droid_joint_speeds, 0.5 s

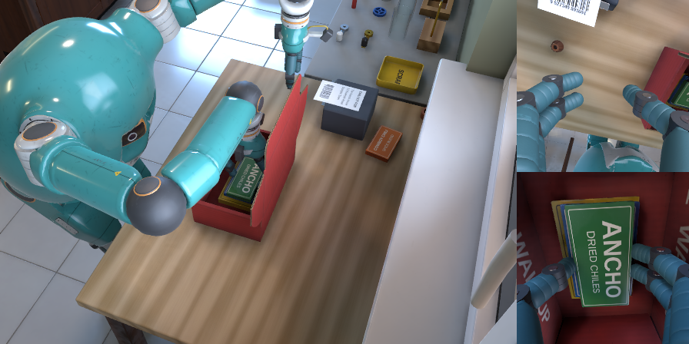R joints 135 54 -84 114 105 -83 89, 436 -37 44, 1 1 -100, 100 -2 1, 52, tips 0 -35 145, 12 34 147, -12 34 147. L joints 130 76 -64 109 -67 106 -11, 464 192 161, 0 0 -100, 20 -98 0, 40, tips 0 29 146, 12 -28 147, -12 -28 147. Torso joints 301. Base. Camera 705 -749 1000, -20 59 -78, 95 33 0

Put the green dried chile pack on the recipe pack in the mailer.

[0.00, 0.00, 0.00, 0.00, 0.00, 0.00, 0.00, 0.57, 0.000, -0.026, 0.004, 0.000, 0.021, 0.003, 0.000, 0.021, 0.002, -0.03, 0.01, -0.07, -0.33, -0.14, 0.04, 0.24, 0.40, 0.000, 0.037, 0.000, 0.000, -0.036, 0.000, 0.000, -0.036, 0.000, 0.000, 0.000, 0.000, 0.000]
